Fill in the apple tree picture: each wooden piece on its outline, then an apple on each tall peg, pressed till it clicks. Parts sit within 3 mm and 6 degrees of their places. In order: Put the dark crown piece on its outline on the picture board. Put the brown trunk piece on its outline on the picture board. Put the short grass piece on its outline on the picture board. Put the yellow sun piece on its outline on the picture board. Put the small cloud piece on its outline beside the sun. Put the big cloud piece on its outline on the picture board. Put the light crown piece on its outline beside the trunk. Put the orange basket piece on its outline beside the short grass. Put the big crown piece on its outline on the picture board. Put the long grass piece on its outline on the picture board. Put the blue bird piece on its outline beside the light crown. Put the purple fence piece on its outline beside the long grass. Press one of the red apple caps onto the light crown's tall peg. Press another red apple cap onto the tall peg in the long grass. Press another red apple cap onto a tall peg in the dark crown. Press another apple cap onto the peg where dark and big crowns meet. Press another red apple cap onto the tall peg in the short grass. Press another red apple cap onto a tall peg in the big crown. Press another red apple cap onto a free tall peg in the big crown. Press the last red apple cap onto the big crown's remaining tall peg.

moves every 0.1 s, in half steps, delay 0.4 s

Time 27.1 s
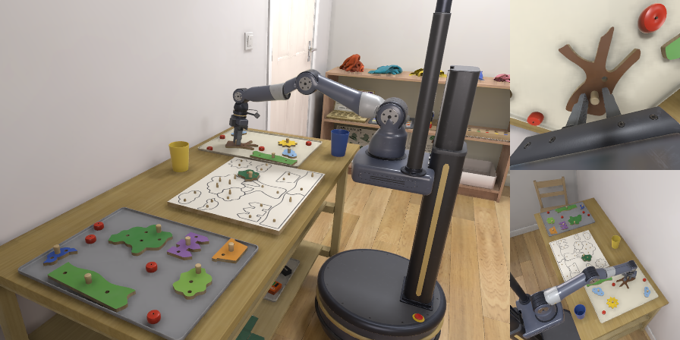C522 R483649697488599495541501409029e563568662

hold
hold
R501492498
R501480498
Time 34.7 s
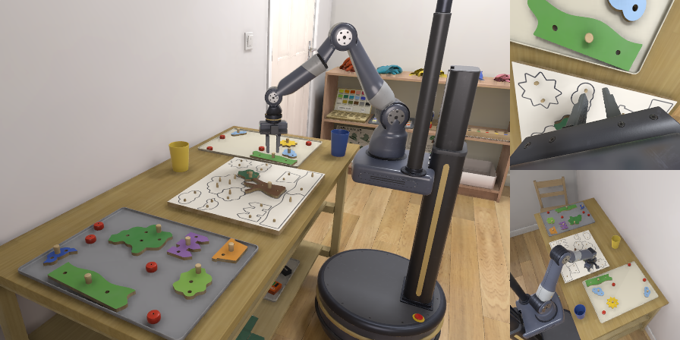C522 R523635631499600496600501501030e585520626

R505520529503520500500
R504508511
R502502501500502500500
hold
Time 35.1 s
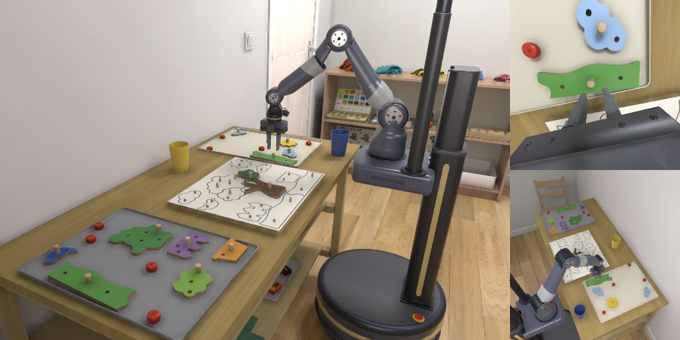C522 R525640649499600500590501457030e584522635

hold
hold
hold
hold
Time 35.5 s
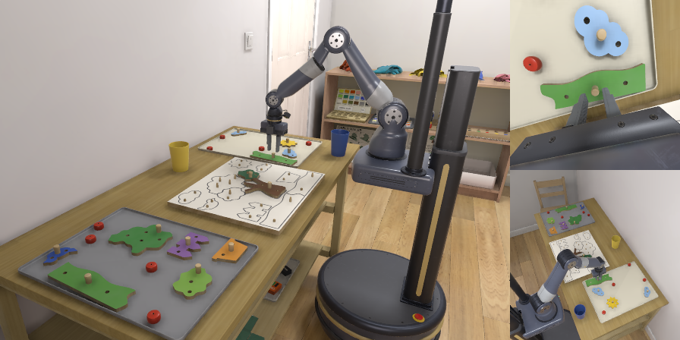C522 R525642652499600500588501452030e583523637

hold
R503500500
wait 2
R501506498
R501512498
R502520501
R502524501
R503522500
R503518500
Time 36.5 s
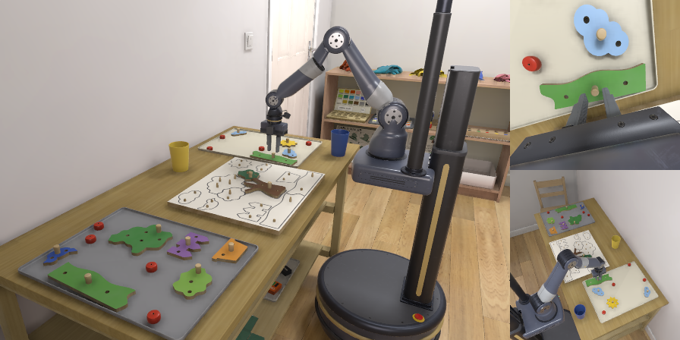C522 R525643651499600500588501452030e582524637

R502510501
R502504501
hold
R503500500500500500470
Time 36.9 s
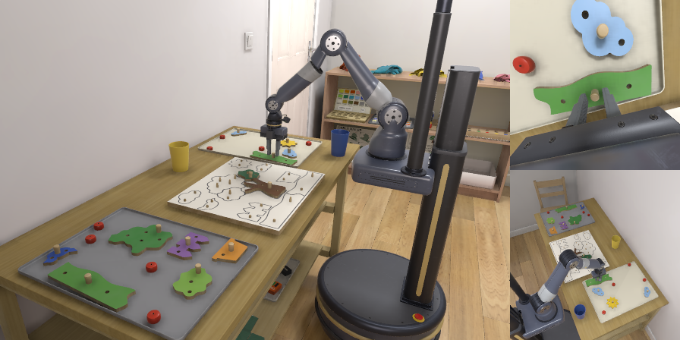C522 R525648651499600500588501452030e580526638

hold
hold
hold
hold
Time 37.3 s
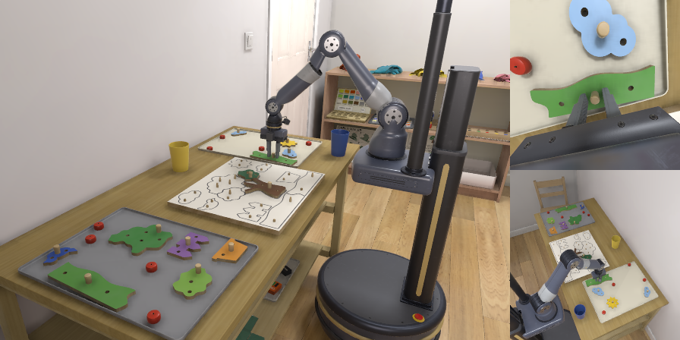C522 R525650651499600500588501452030e579527638

hold
R502490501
R502480501
R503464497500498500500
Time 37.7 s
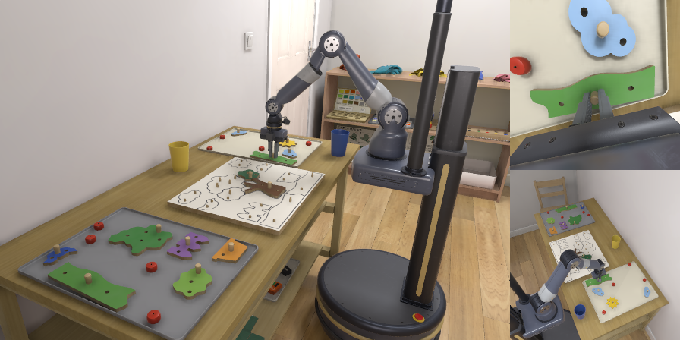C522 R525650651499600500588501452015e579527638

R505448491500494500500
R513440472500482500500
R523444449500466500500
R533458421500446500500
R540474402500432500500
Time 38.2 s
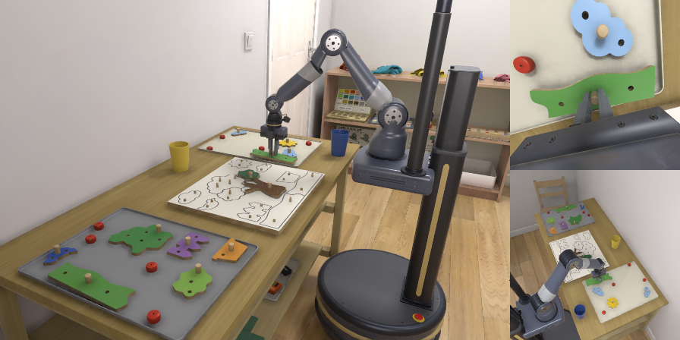C522 R525646651500600500588500452015e581525637

R544488391500426500500
R546496388500424500500
R546500388498424499500
R546498388498424499500
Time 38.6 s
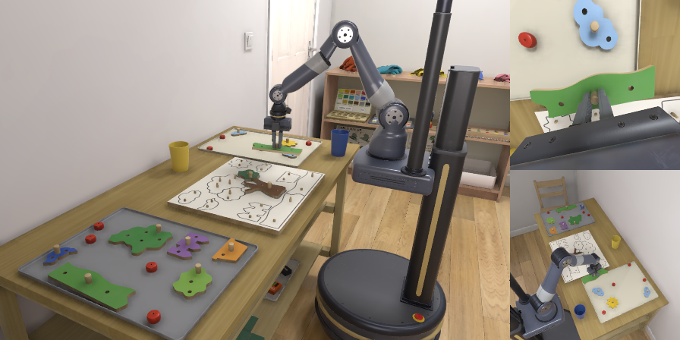C522 R529635640499600500597501476015e589517630

R547498387498422499500
R547500387497422500500
R544502391497426500500
R538506408500436500500
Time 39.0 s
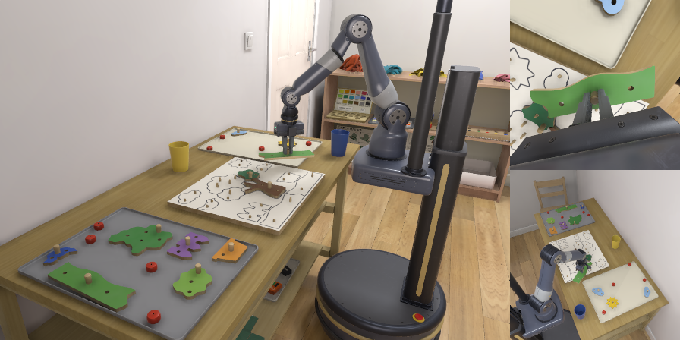C522 R538633616499600501595500532015e596513619

R528518433500454500500
R518530458497472500500
R507528482497488500500
R503518497
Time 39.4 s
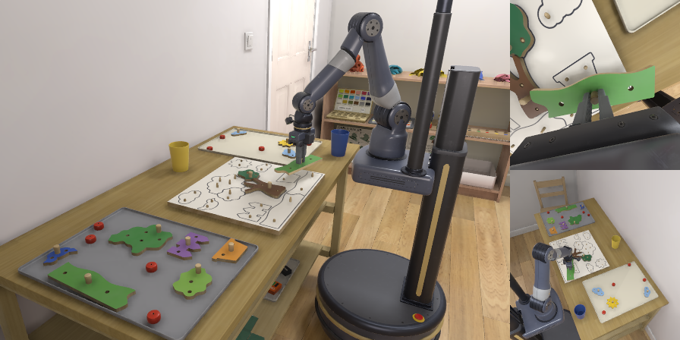C522 R548634591499600500561500579015e601511609

R502508501500500500500
hold
hold
hold
